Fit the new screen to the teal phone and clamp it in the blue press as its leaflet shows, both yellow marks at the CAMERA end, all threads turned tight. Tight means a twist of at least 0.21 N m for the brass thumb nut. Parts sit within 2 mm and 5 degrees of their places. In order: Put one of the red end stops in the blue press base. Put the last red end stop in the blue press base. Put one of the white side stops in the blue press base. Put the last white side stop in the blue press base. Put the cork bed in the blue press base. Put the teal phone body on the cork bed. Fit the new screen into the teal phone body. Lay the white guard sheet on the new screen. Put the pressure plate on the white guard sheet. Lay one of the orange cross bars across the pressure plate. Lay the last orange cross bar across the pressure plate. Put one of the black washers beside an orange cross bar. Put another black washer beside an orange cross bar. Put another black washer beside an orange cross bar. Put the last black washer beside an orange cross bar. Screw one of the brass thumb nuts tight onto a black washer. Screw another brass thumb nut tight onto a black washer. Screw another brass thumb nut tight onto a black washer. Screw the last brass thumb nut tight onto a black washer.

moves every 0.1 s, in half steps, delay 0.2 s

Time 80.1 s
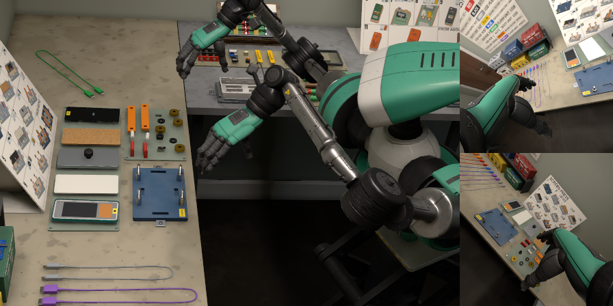C536 R513750688501600500409501459096t515488623i521606624m504606625r487607622l472604602e582760736 L525752592500600501592500539096t515512623i521394624m504394625r487393622l472396602e594724533

hold
B500497501
B501487503
B503475507
B504463510
B505454512
B506448513
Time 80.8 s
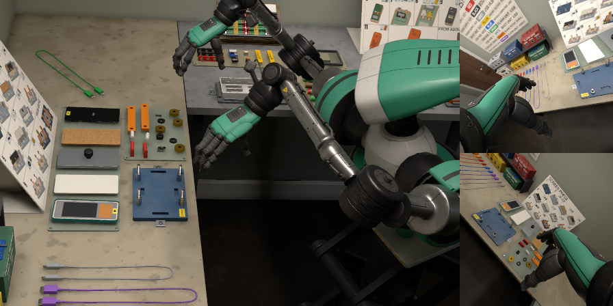C536 R509749691500600501409501458096t515488623i521606624m504606625r487607622l472604602e578760740 L523752596500600501591500541096t515512623i521394624m504394625r487393622l472396602e593724537

B506445514
B506445515
B506449514
B505456511
R501498496 B503465509
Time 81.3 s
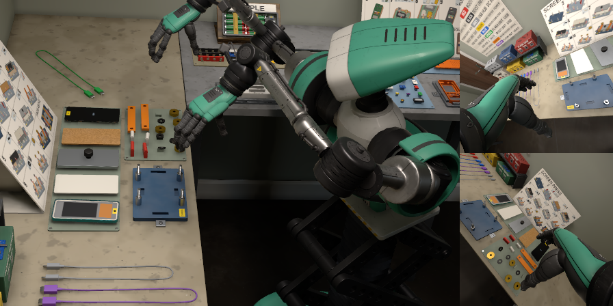C536 R491750709501600500411501454096t515488623i521606624m504606625r487607622l472604602e559760759 L510752614500600500589500545096t515512623i521394624m504394625r487393622l472396602e583724557

B502477506
B501490503
hold
L505498493
hold
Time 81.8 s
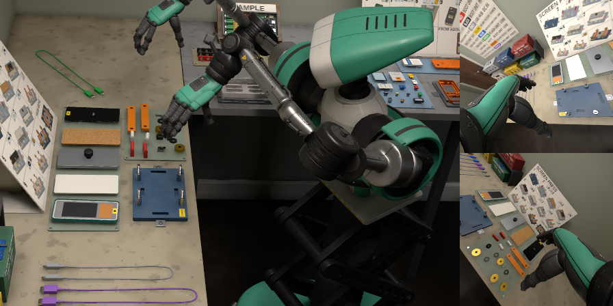C536 R483750717501600500412501452096t515488623i521606624m504606625r487607622l472604602e548760770 L503752623500600500588500547096t515512623i521394624m504394625r487393622l472396602e577724569

hold
hold
hold
hold
hold
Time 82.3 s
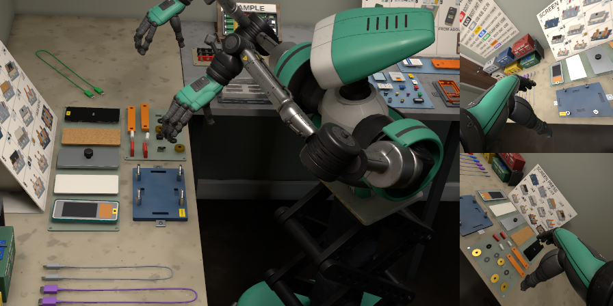C536 R483750716501600500412501452096t515488623i521606624m504606625r487607622l472604602e548760770 L504752623500600500588500547096t515512623i521394624m504394625r487393622l472396602e578724569

Ri499500500m500493500r500499500
Ri497500500m500467494r500480501l501492504
Ri495500500m501445473r501448487l503463506
Ri495500500m502449457r502438457l507439486
Rm502473461r502459447l506447460
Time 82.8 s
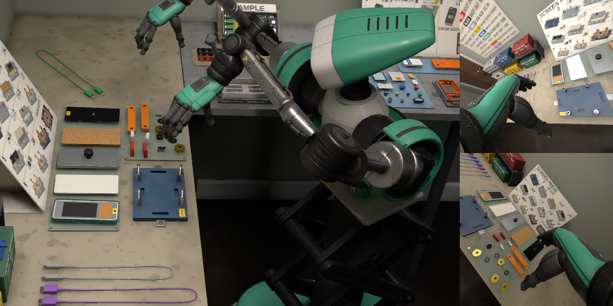C536 R483750716501600500412501452092t515488623i519606624m504584623r487594623l472599605e548760770 L504752622500600501588500547096t515512623i521394624m504394625r487393622l472396602e578724569

Rm501492478r502486461l505474456
Rm500498492r501499488l501496474
Rm500499495r500500498l500500492
Rr500500498l500500498
Rr500500498l500500498
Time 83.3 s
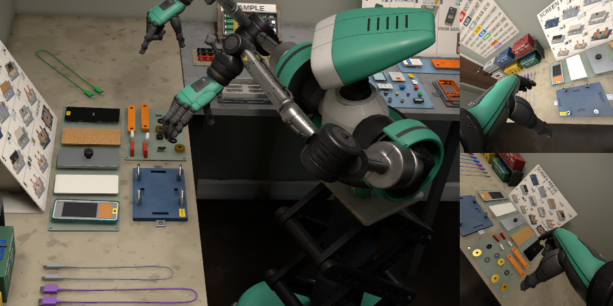C536 R483750716501600500412501452072t515488623i515605624m506543578r490540570l479539564e548760770 L504752622500600501588500547096t515512623i521394624m504394625r487393622l472396602e578724569

Rr500500498
Rr500500498l500500498
R498502502500502500500l500500498
R493506507498504500500
R488512512498508498500
R482518515498512498500e500516498
R479522518496514499500e495522495
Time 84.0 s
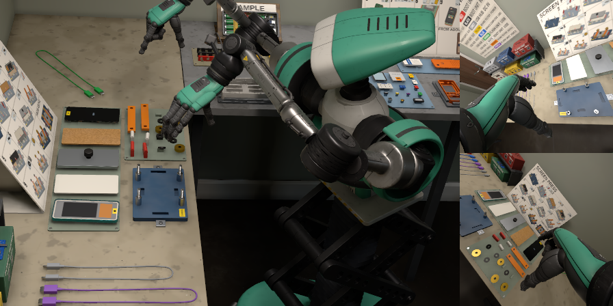C536 R483750717501600500412501453072t515488623i515605624m506543575r490540566l479539560e548760770 L504752622500600501588500547096t515512623i521394624m504394625r487393622l472396602e578724569

R475528519495516497500e495526495
R471532519495516497500e497524494
R469540518495518497500e495528493
R466544514495518497500e490532490
R463552507495518495500e485538484
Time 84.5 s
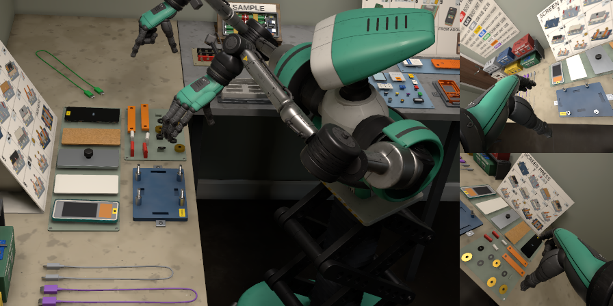C536 R477757721503600496407502464072t515488623i515605624m506543575r490540566l479539560e548765769 L504752622500600501588500547096t515512623i521394624m504394625r487393622l472396602e578724569

R459550499495516495500e480536481
R457552489495516497500e478534477
R458552481497514496500e473536474
R458548471500512498500e471532471
R459546461502510498500e466528467
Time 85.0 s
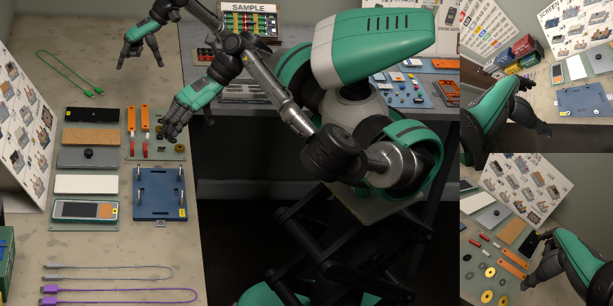C536 R467769722507599491402505480072t515488623i515605624m506543575r490540566l479539560e544774765 L504752622500600501588500547096t515512623i521394624m504394625r487393622l472396602e578724569

R461538452502508500500e466524465
R462532448502504502500e465522463
R464524443505502505500e465516463
R467518441507502505500e465510463
R472512444507502507500e468506467
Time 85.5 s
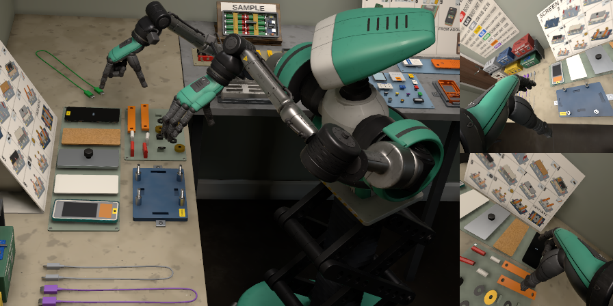C536 R457780714508599491401507488072t515488623i515605624m506543575r490540566l479539560e535780756 L504752622500600500588500547096t515512623i521394624m504394625r487393622l472396602e578724569

R475506448505502507500e472502470
R480502453505500507500e475498474
R483498460505500507500e480496477
R488498468505498505500e485496482
R492496477505500503500e487496486
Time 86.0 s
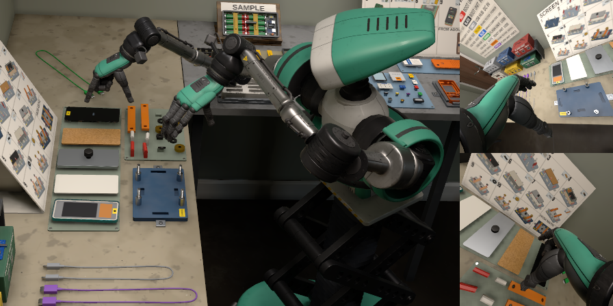C536 R449784699503600497401503490072t515488623i515605624m506543575r490540566l479539560e527781748 L504752622500600500588500547096t515512623i521394624m504394625r487393622l472396602e578724569

R496496487503500504500e493498493
Re498500498
R500500498
hold
hold
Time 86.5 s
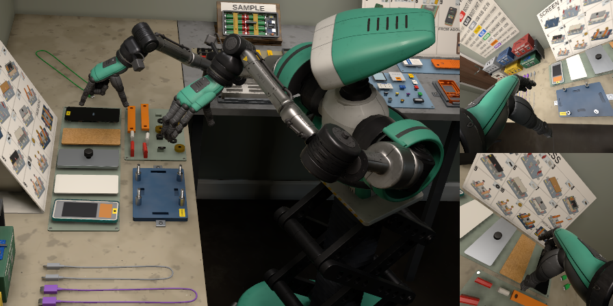C536 R446783694500600500401500489072t515488623i515605624m506543575r490540566l479539560e524780745 L504752622500600501588500547096t515512623i521394624m504394625r487393622l472396602e578724569

R500498500
R504498497t500503501i500492502 L504500497
R522498486t500508502i500486502 L517500481
R542500472t500511501i500484501 L536498459
R565500456498502502500t500512501i500488500 L551498440
R576508448499504504500t500510500i500490500 L559498431
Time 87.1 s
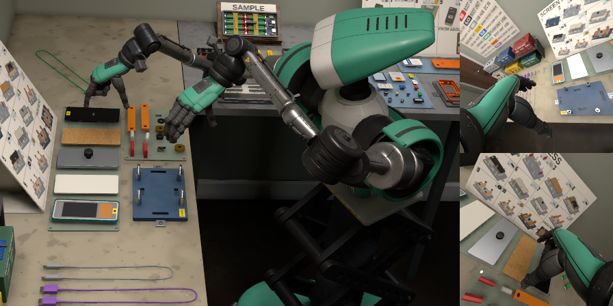C536 R449784692500600500401500489061t515493625i515594626m506543575r490540566l479539560e524780745 L506752620500600500588500547096t515512623i521394624m504394625r487393622l472396602e579725567

R571528453t500510500i500488500 L562498426e560510437
R557548464498502502500t500510500i500488500 L562498426e570512435
R537558477t500509500i500488500 L561498429e569514443
R518554489500502502500t500509500i500488500 L561500430e574520445
R507544495t500509500i500494500 L563500428
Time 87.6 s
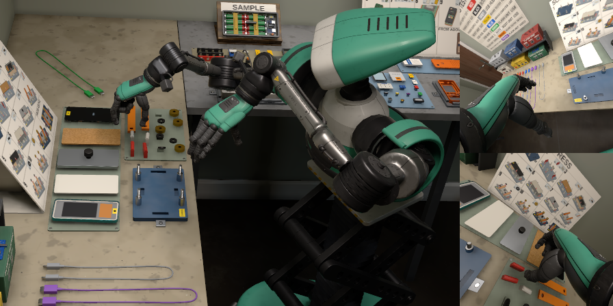C536 R465790681496600499400496492035t515510625i515576626m506543575r490540566l479539560e528785747 L522752602499600501588500547096t515512623i521394624m504394625r487393622l472396602e593728551

R504532497t500509500i500494500 L563498428
R502518500t500511500i500496500 L561500429
Rt500502499i500497499 L561498429
Rt500510498i501489497m500500498r500500499l500501498 L561498429
Rt500503500i500499500m500501500r500501500l500500499 L563498428
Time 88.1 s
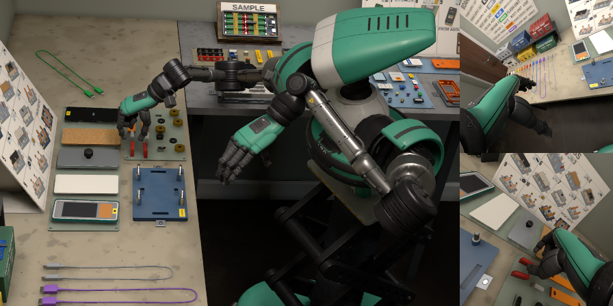C536 R467799680496600500400496493015t515524625i515565626m506543575r490540566l479539560e532787749 L538752584499600500588500547096t515512623i521394624m504394625r487393622l472396602e613734539

Rt500504500 L563498428
Ri500502501m500500501r500500501 L561500429502500500500
Rt500502500i500502500 L561500429
L561498429
Ri499502500 L561498429
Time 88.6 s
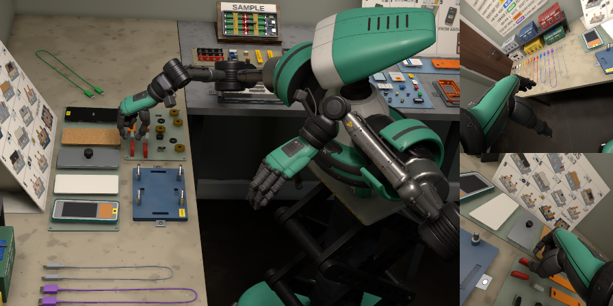C536 R466799680496600500400496493009t515529624i516562625m506544574r490540566l478539559e532787749 L554752565499600501588500547096t515512623i521394624m504394625r487393622l472396602e636742534

Ri499501500 L557498433
L551500440
L544500450
L532500462
L524498474
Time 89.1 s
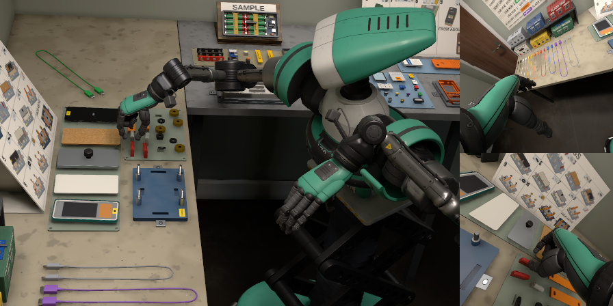C536 R467799680496600500400496493008t515530624i515564625m506543575r490540566l478539559e532787749 L568751550500600501588500548096t515512623i521394624m504394625r487393622l472396602e658749538

L512498486
L503498495500502500500
L500500500
L500500500500500500500
hold
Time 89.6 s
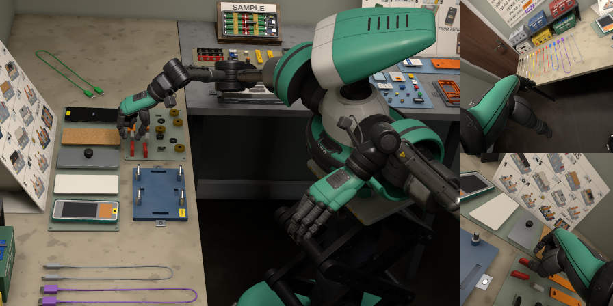C536 R467799680496600500400496493008t515530624i515564625m506543575r490540566l478539559e532787749 L573751544500600500588500547096t515512623i521394624m504394625r487393622l472396602e664750540

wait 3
R505510507
R508522513500502498500
R506534511
R503540504
R502536500
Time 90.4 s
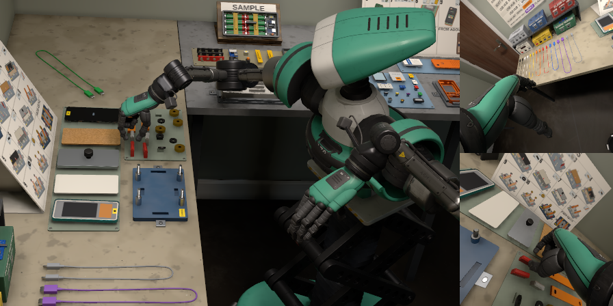C536 R467801682496600500400496493008t515530624i515564625m506543575r490540566l478539559e534787751 L573751543500600501588500547096t515512623i521394624m504394625r487393622l472396602e664750540

R502526498
R500512500
hold
hold
hold
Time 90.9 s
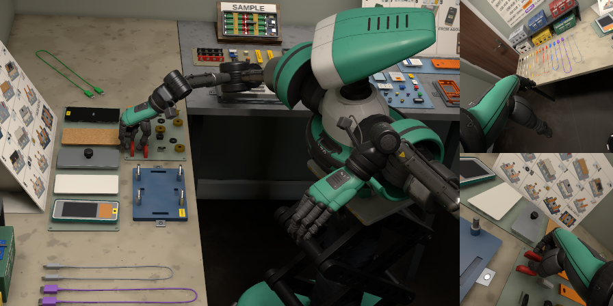C536 R468809682497600500400497494008t515530624i515564625m506543575r490540566l478539559e537789752 L573751544500600501588500547096t515512623i521394624m504394625r487393622l472396602e664750540

hold
Rt499502500i500498500
Rt499505500i500496500
hold
Rt500504500i500496500
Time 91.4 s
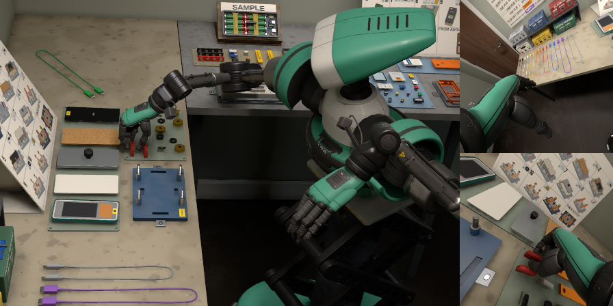C536 R468809682496600500400496494008t515530624i515563625m506543575r490540566l478539559e537789752 L573751544500600500588500547096t515512623i521394624m504394625r487393622l472396602e664750540

Rt500504500i500496500
Rt500504500i500496500
Rt500501500i500499500
Rt501504498i501495498m500500499r500500499
Rt501507497i501493497m500500497r500500497l501501498
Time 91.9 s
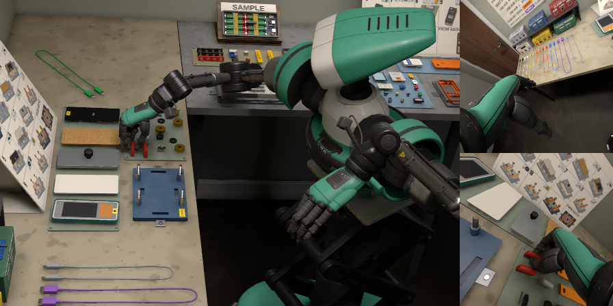C536 R468809682496600500400496494000t515536625i516558626m506543574r490540566l478539559e537789752 L573751544500600500588500547096t515512623i521394624m504394625r487393622l472396602e664750540

Rl501501497
Ri501494498m500500497r500500497
Rm500500497r500500497l501500498
Rm500500497r500500497l500500498
R500496500m500500497r500500497l500500498
R500474500
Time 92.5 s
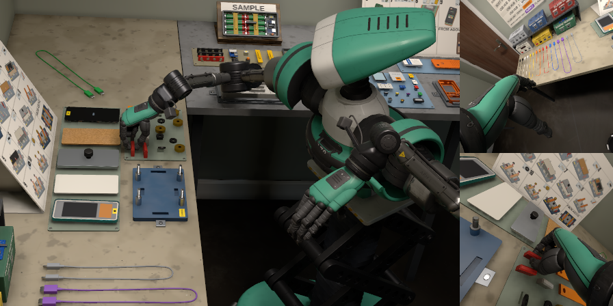C536 R468809682496600500400496494000t515537624i516557625m506544571r490540562l479540556e537789752 L573751544500600500588500547096t515512623i521394624m504394625r487393622l472396602e664750540

R502446498500498500500m500500497r500501498l500501498
R505426485500486500500
R512424465500472500500
R519440448500462500500m500501498r499501499l500501499
R524462437500460500500
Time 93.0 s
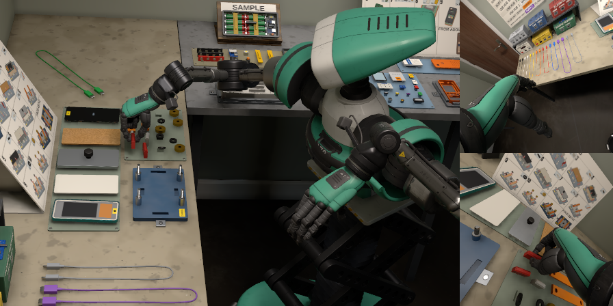C536 R468800681496600500401496490000t515537624i516557625m506544566r490541559l479540553e533787751 L573751544500600500588500547096t515512623i521394624m504394625r487393622l472396602e664750540

R525482433500460500500
R525490433500460500500
R524496437498460500500
R522498439498460500500
R522498441498460500500
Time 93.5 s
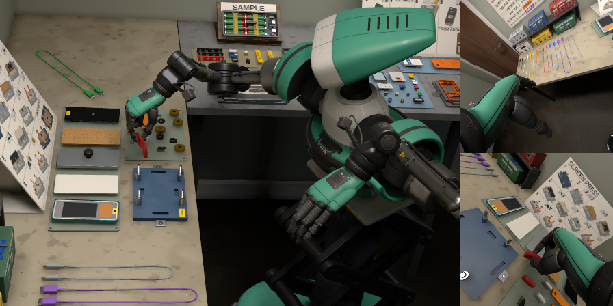C536 R474790665497600499410497457000t515537624i516557625m506545565r490542558l478541552e527787743 L573751544500600500588500547096t515512623i521394624m504394625r487393622l472396602e664750540

R522498441500460500500
R522498441500460500500
R520498442498460500500
R521498444498460500500
R523500443500460500500
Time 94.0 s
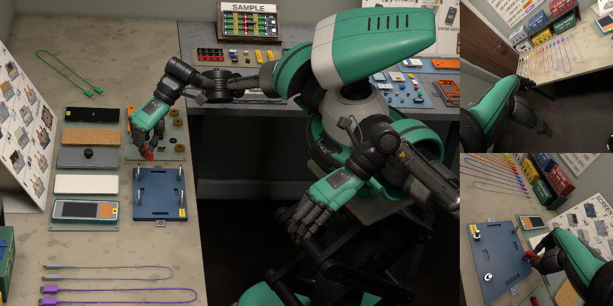C536 R480790650498600498431497427000t515537624i516557625m506545565r490542558l478541552e522789734 L573751544500600500588500547096t515512623i521394624m504394625r487393622l472396602e664750540

R522500441500460500500
R522500439498460500500
R524502439498460500500
R524508437500462500500
R524520437500462500500
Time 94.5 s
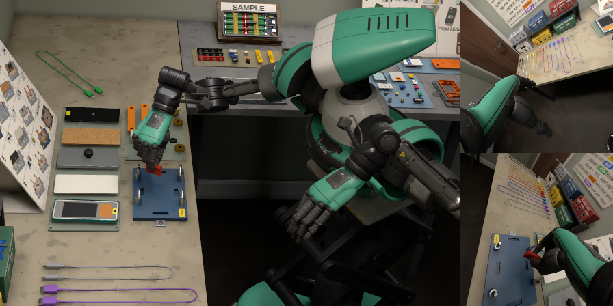C536 R485790635499600496462496408000t515537624i516557625m506545565r490542558l478541552e518791723 L573751544500600500588500547096t515512623i521394624m504394625r487393622l472396602e664750540

R522532439500462500500
R518544452498466500500
R513550467498472500500
R507546484500480500500
R503534493500486500500
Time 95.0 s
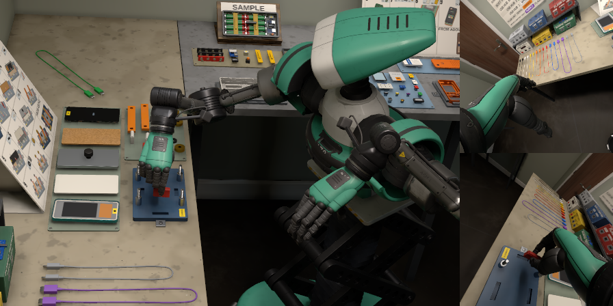C536 R491797619501600496495496400000t515537624i516557625m506545565r490542558l478541552e517792711 L573752543500600500588500547096t515512623i521394624m504394625r487393622l472396602e664750540

R500518498
hold
hold
hold
hold
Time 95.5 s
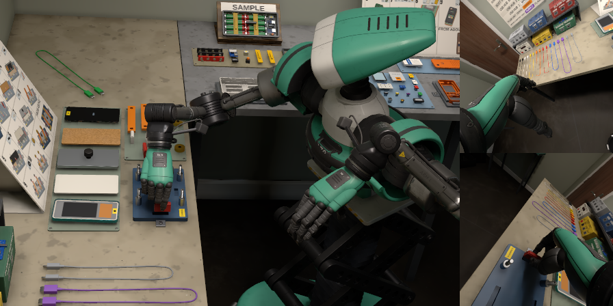C536 R492804617501600496506496400000t515537624i516557625m506545565r490542558l478541552e518795710 L573751544500600500588500547096t515512623i521394624m504394625r487393622l472396602e664750540

hold
R500498502
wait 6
R498502500504498497500
R494506499513496494500
R493508497519494493500
R493508497521494492500
R496508499515498495500
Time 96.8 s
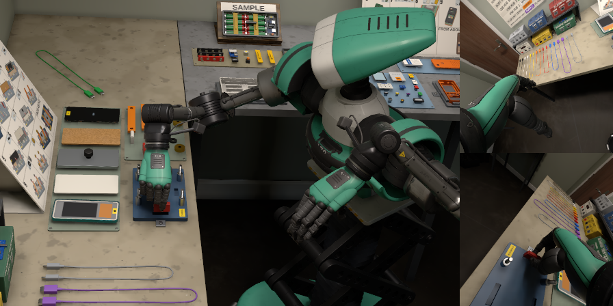C536 R491805617504600502507501400000t515537624i516557625m506545565r490542558l478541552e517794708 L573751544500600500588500547096t515512623i521394624m504394625r487393622l472396602e664750540

R498506498510500498500
R500506500
R500504498502500500500
R497504496
R497502496498502500500
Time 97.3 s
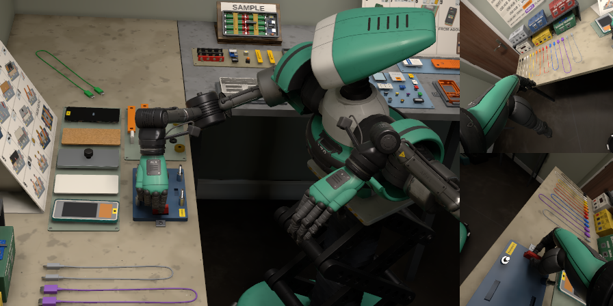C536 R491807617507599512509511401000t515537624i516557625m506545565r490542558l478541552e515790703 L573751544500600500588500547096t515512623i521394624m504394625r487393622l472396602e664750540

R500502500490504504500
R501504504483504505500
R503506508481504505500
R503506508483504505500
R503506506487502504500
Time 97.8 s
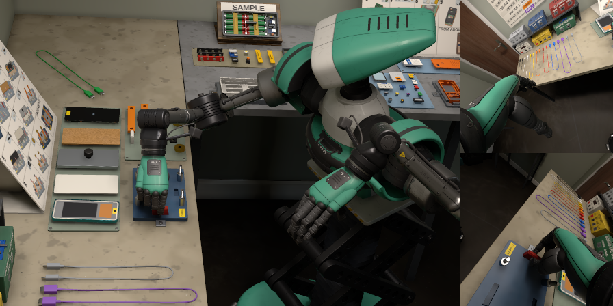C536 R490808617505600504507504400000t515537624i516557625m506545565r490542558l478541552e517793705 L573751544500600501588500547096t515512623i521394624m504394625r487393622l472396602e664750540

R503502504490500504500
hold
R500500502
hold
hold
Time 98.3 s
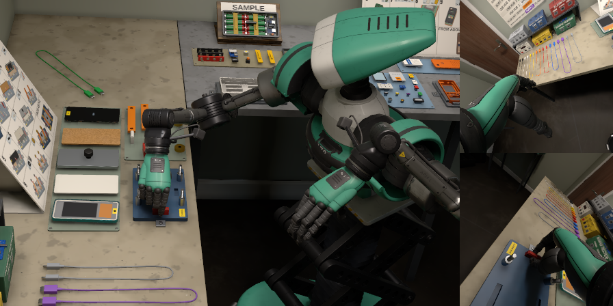C536 R491809618502600495506495400000t515537624i516557625m506545565r490542558l478541552e519796711 L573751544500600501588500547096t515512623i521394624m504394625r487393622l472396602e664750540

Rt501504499i501496499
Rt500501500i500499500
Rt500499500i500501500
Rt500498500i500501500
Rt500498500i500502500
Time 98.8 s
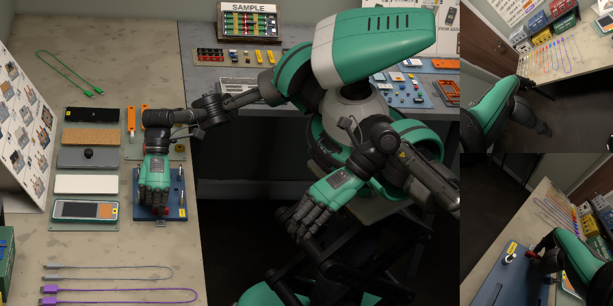C536 R491809618502600495506495400001t515536624i516558625m506545565r490542558l478541552e519796711 L573751544500600501588500547096t515512623i521394624m504394625r487393622l472396602e664750540

Rt500497500i499503500
hold
Rt500497500i499503500m500499503r500499503l500498502
Rm500499505r500499504l500499504
Rt500498500m500501504
Ri500501500m500501504r500500504l500500503
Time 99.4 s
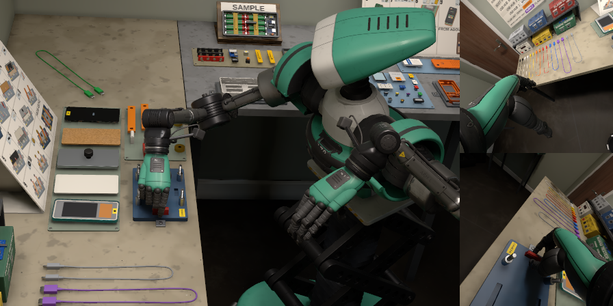C536 R491809618502600495506495400006t515532624i515562625m506545565r490541559l478541553e519796711 L573751544500600501588500547096t515512623i521394624m504394625r487393622l472396602e664750540

Rm500501503
Rl501500502
Rm500500502r500500502
hold
R500490500l500499501
R500466502500504498500m500499501
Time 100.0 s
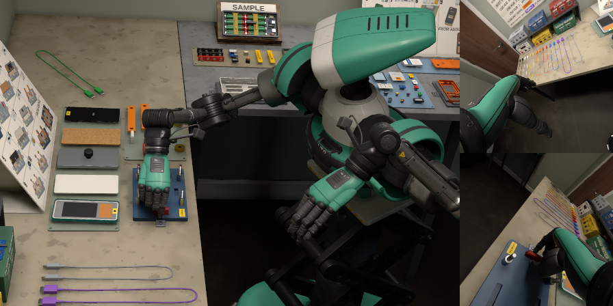C536 R491809618502600495506495400009t515530624i515564625m507545572r490541565l479540558e519796711 L573751544500600501588500547096t515512623i521394624m504394625r487393622l472396602e664750540

R498442511500512498500
R495434529500524500500m500499501l501500501
R490440548500534500500
R487460563500540500500m500500501
R485478568500540500500
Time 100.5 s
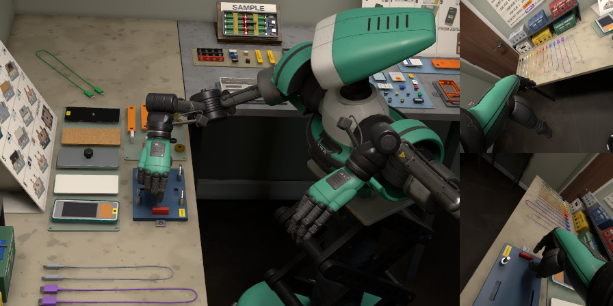C536 R490798621502600495494495400008t515530624i515564625m507544574r490541566l479539559e518793712 L573752543500600501588500547096t515512623i521394624m504394625r487393622l472396602e664750540

R485490568502540500500
R487494563502540498500
R486498561502540498500
R486500559500540500500
R488500559502540500500
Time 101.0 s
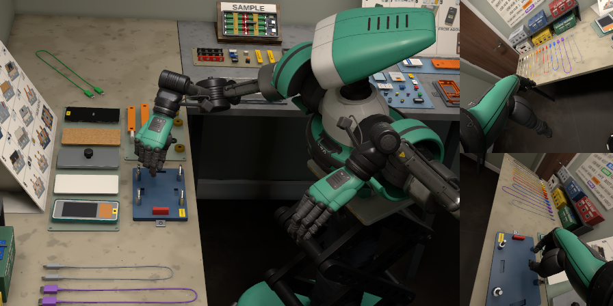C536 R486793637500600495462496408008t515530624i515564625m507544574r490541566l479539560e520792726 L573751544500600501588500547096t515512623i521394624m504394625r487393622l472396602e664750540

R488500559502540500500
R488500559502540500500
R488500559500540500500
R486500559502538500500
R486500561502538500500
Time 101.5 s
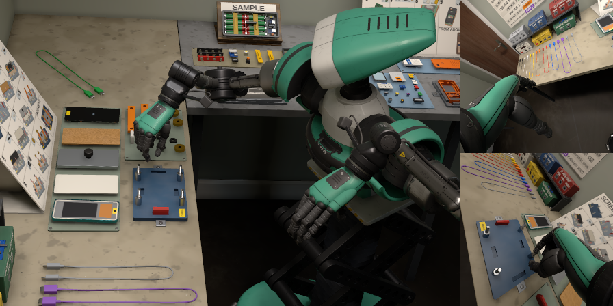C536 R483793652499600496431496427008t515530624i515564625m507544574r490541566l479539560e525790739 L573751544500600501588500547096t515512623i521394624m504394625r487393622l472396602e664750540

R487502563502540500500
R487504565502540500500
R485508568502540500500
R485516568502538500500
R486528561502534500500
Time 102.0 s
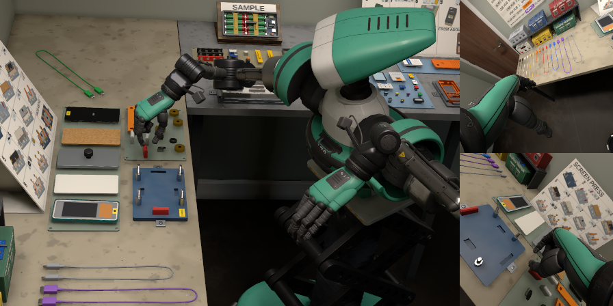C536 R479794670497600498409497459008t515530624i515564625m507544574r490541566l479539560e531786749 L573751544500600501588500547096t515512623i521394624m504394625r487393622l472396602e664750540

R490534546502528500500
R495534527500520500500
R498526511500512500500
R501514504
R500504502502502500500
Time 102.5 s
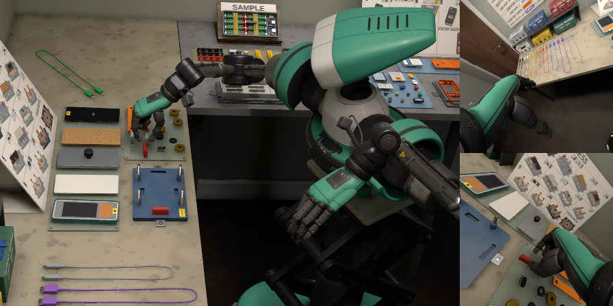C536 R476801681497600499401497483008t515530624i515564625m507544574r490541566l479539560e538785756 L573751544500600501588500547096t515512623i521394624m504394625r487393622l472396602e664750540

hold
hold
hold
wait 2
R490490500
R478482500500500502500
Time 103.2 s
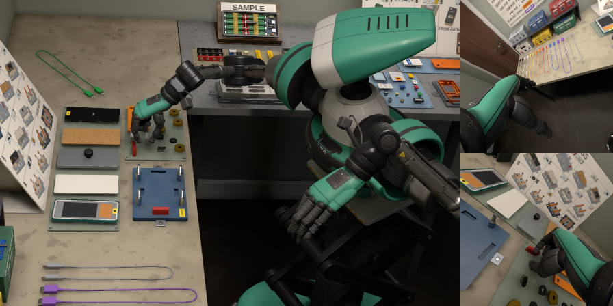C536 R476802682497600500401497485008t515530624i515564625m507544574r490541566l479539560e539786756 L573751544500600500588500547096t515512623i521394624m504394625r487393622l472396602e664750540

R470488501
R468498502502500502500
R476508502
R486510502500500502500
R494508501
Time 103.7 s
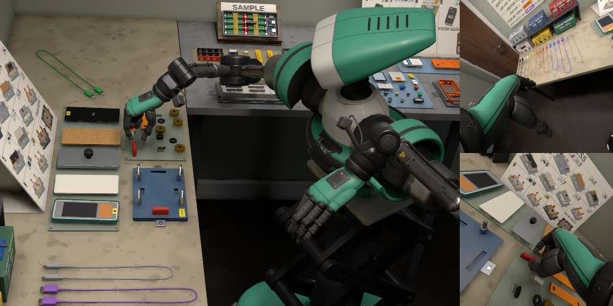C536 R470800682496600501401497485008t515530624i515564625m507544574r490541566l479539560e536785754 L573751544500600500588500547096t515512623i521394624m504394625r487393622l472396602e664750540

hold
hold
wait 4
R500516500
R500532500
R500536500
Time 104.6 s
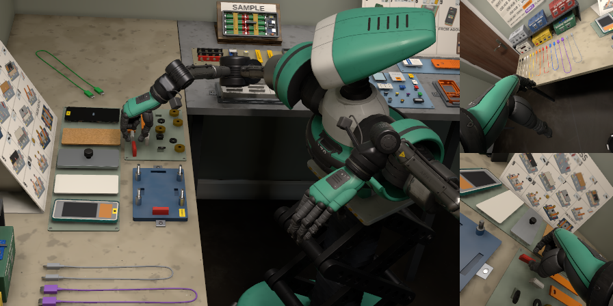C536 R469802682496600500401496485008t515530624i515564625m507544574r490541566l479539560e536785754 L573751544500600500588500547096t515512623i521394624m504394625r487393622l472396602e664750540

R500526500
R500514500
R502506500
hold
hold
